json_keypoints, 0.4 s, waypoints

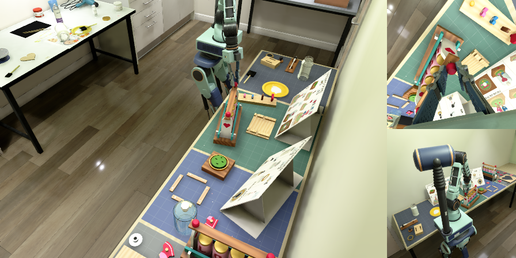R 276 -363 225, 26 -14 -95, 49 87 0, 23. Base. Camera 722 -1629 1141, -35 62 -70, 87 49 1
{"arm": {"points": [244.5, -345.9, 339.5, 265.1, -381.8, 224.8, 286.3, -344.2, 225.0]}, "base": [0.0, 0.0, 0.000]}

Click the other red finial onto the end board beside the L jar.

{"arm": {"points": [244.2, -346.2, 330.4, 270.5, -371.9, 215.8, 280.3, -354.5, 215.8]}, "base": [0.0, 0.1, 0.000]}
